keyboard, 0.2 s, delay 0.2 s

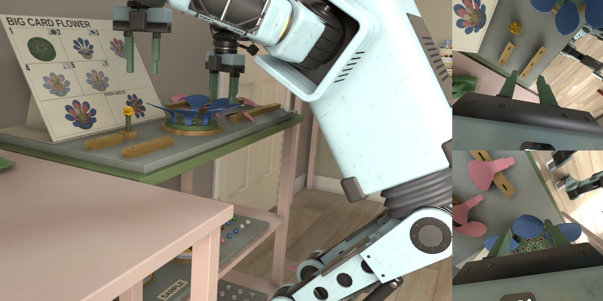R 0 190 1317, -1 100 -1, 65 0 -76, 68. L -170 94 1031, 1 100 0, 100 -1 -10, 40. Base. Camera 1085, 1 25 97, 100 -5 0

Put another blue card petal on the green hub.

R> d3 r11 w7 e6
